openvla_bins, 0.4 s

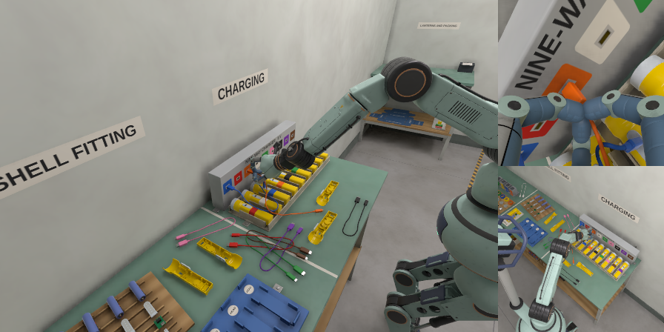R 20 26 1040, -58 24 78, 58 79 18, 0, tips 0 -5 130, 8 6 132, -8 5 132. Base. Camera 679, -4 -85 -53

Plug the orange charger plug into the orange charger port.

132 129 125 128 128 128 0 128 128 128 128 128 128 128 128 128 128 128 128
